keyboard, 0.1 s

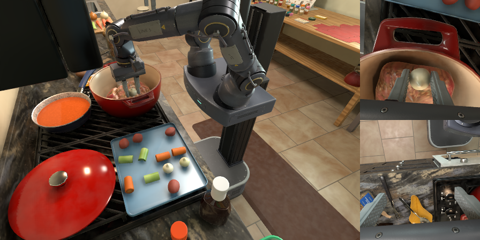R -149 273 1121, 0 100 0, 40 0 -92, 110. L -184 454 649, 1 100 0, -86 0 -51, 33. Base. Camera 575, 0 68 73, 100 0 0

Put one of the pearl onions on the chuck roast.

L> f18 w1 e2 x4
